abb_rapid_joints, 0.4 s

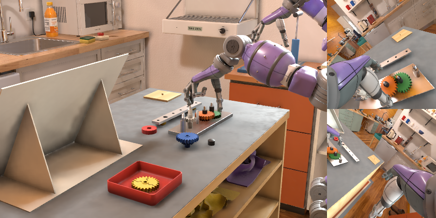R joints 156 17 -80 126 -87 99 -71, 353 38 215, 0 0 -100, 100 0 0, 96, tips 15 -12 123, 21 106 124, 4 106 125, -13 107 122. L joints 61 74 -13 107 73 -73 12, 516 390 71, 1 0 -100, -99 15 -1, 87, tips 15 5 125, 24 -98 126, 6 -97 125, -10 -40 64. Torso joints 353. Base. Camera 208 1703 489, 31 -90 -31, -95 -32 -1
T_ROB_R: MoveAbsJ [155.5,16.5,-79.7,126.0,-86.9,99.4,-70.5], vmax, fine, tool0;
T_ROB_R: g_MoveTo 96.0;
T_ROB_R: Set_thumb [14.9,-12.0,123.1];
T_ROB_R: Set_index [21.1,105.6,124.2];
T_ROB_R: Set_middle [3.9,106.3,125.3];
T_ROB_R: Set_ring [-12.5,106.7,121.6];
T_ROB_L: MoveAbsJ [60.8,74.5,-13.2,107.1,73.0,-73.0,12.4], vmax, fine, tool0;
T_ROB_L: g_MoveTo 87.2;
T_ROB_L: Set_thumb [14.9,4.7,124.7];
T_ROB_L: Set_index [23.6,-97.5,125.6];
T_ROB_L: Set_middle [6.5,-97.3,125.0];
T_ROB_L: Set_ring [-9.7,-40.4,64.1];
Set_torso [353.3];
Set_base [0.0,0.0,0.0];

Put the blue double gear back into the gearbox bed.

T_ROB_R: MoveAbsJ [155.5,16.5,-79.7,125.9,-86.9,99.4,-70.5], vmax, fine, tool0;
T_ROB_L: MoveAbsJ [68.3,75.1,-11.5,94.2,80.6,-79.0,-2.8], vmax, fine, tool0;
T_ROB_L: g_MoveTo 87.3;
T_ROB_L: Set_thumb [14.9,5.0,124.7];
T_ROB_L: Set_index [23.5,-97.7,125.5];
T_ROB_L: Set_middle [6.4,-97.6,125.0];
T_ROB_L: Set_ring [-9.9,-40.0,66.0];
